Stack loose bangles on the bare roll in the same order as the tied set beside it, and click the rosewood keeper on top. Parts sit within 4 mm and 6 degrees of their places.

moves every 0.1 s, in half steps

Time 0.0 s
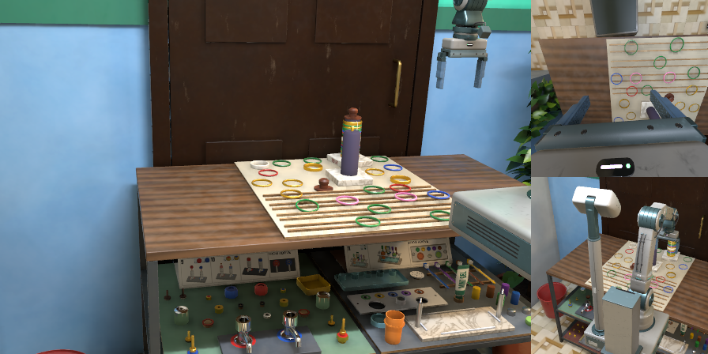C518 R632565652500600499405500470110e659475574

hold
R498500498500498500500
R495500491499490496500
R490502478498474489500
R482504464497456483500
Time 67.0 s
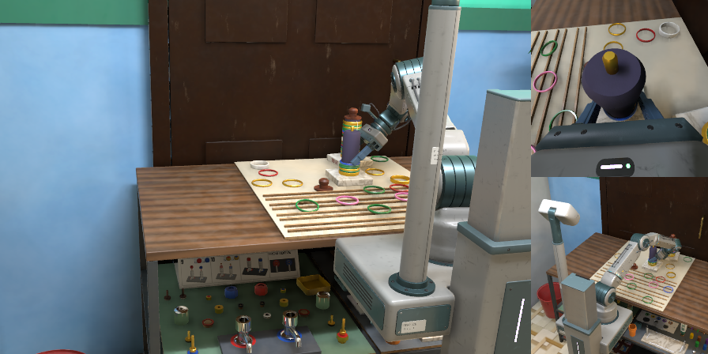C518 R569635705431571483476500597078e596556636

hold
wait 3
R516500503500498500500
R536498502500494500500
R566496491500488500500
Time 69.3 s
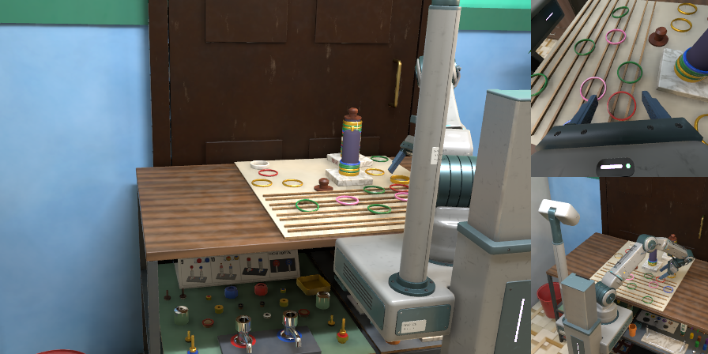C518 R606638680442571460444500583080e611551634

hold
R498512500e493508507
R496528501
R496538501
R498538500
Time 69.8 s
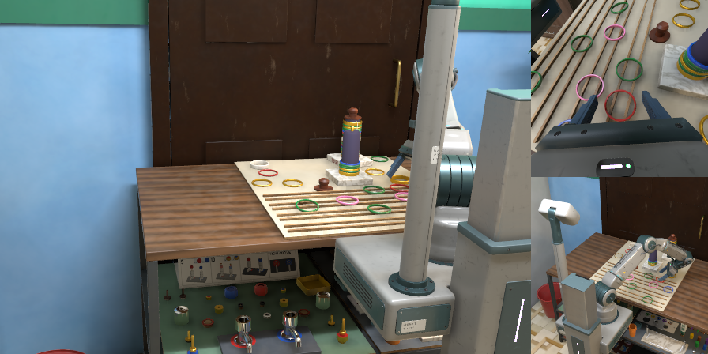C518 R605643681442571460444500583080e610554635

R500532498
R498524500
hold
R500504500
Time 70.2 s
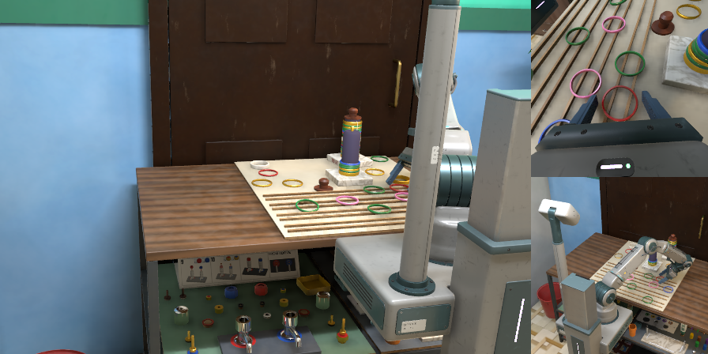C518 R605648680442571460444500583080e610557637

hold
hold
R500498500500500500480
hold
hold
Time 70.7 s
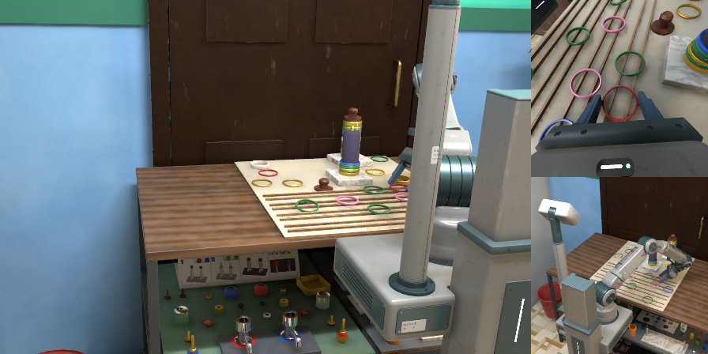C518 R605648680442571460444500583065e610557636

hold
R500492500
R498474500500500500493
R493448505500502500500
R482422513500506500504
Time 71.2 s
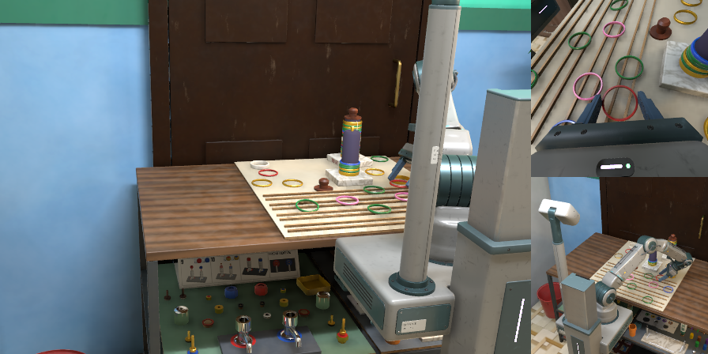C518 R605643681441571461445500583064e610554635

R468406521500512500500
R456404529500516500500
R450408534500520502500
R443412539500522502500
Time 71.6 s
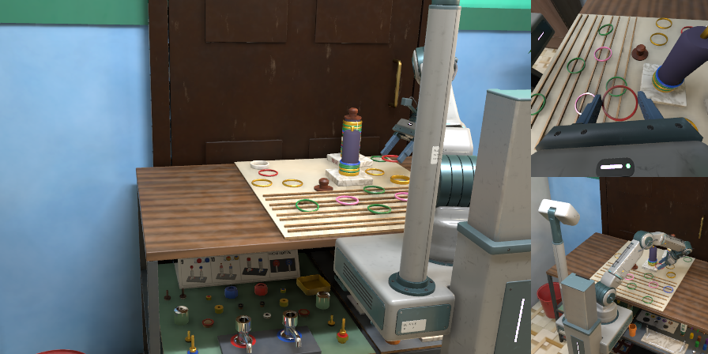C518 R597623687438571467454500589065e607545630

R438416542500524500500
R433420545502524500500
R429428549502522502500
R426438552500520502500
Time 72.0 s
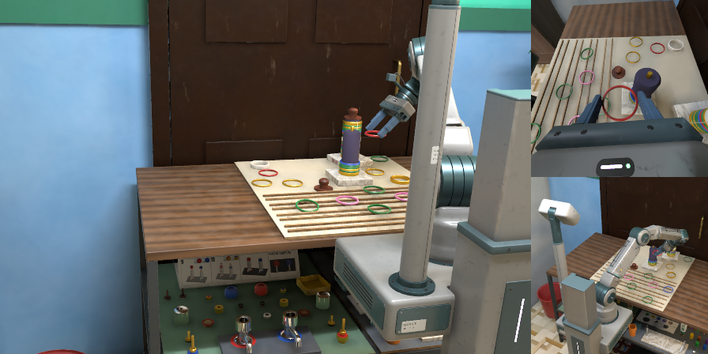C518 R583607696433571478469500595065e602540626

R428456551500514500500
R440480542500508500500
R458498529
R477506516
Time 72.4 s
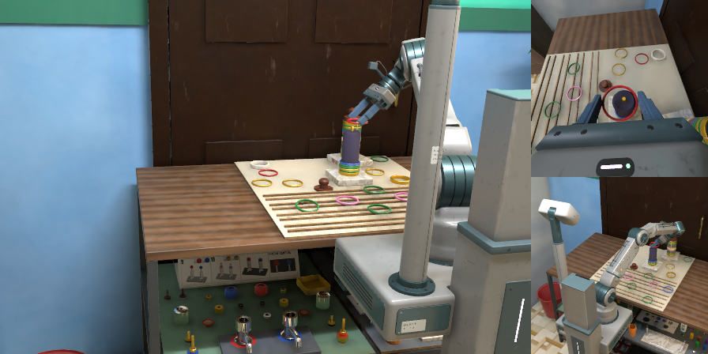C518 R571601705432571482475501597065e598544629

R489512506
R494516501
R496520499e489504502
R498516500
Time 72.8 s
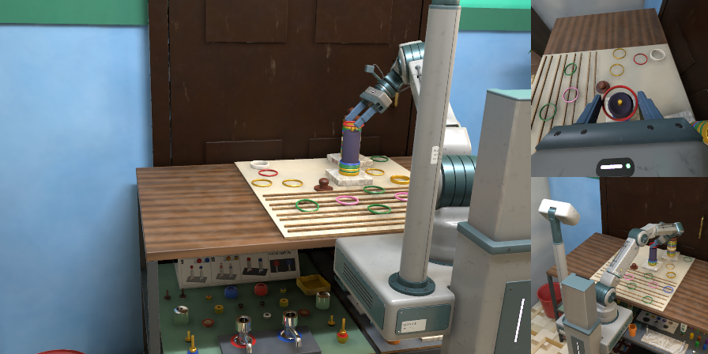C518 R569604706431571483476500597065e597545630

R498514500
R500508500
R498504498
hold
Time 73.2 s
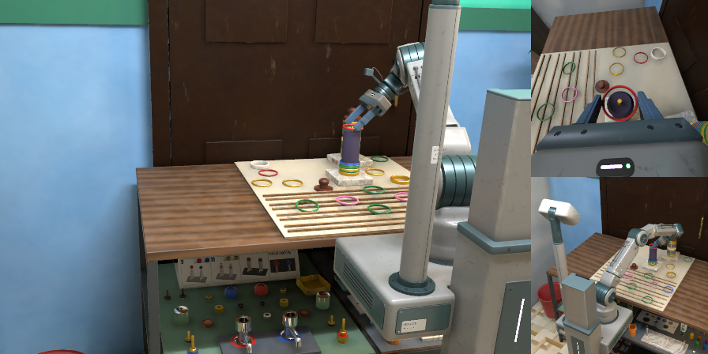C518 R568606705431571482476500597065e596545630

R500500500
hold
hold
R500506500
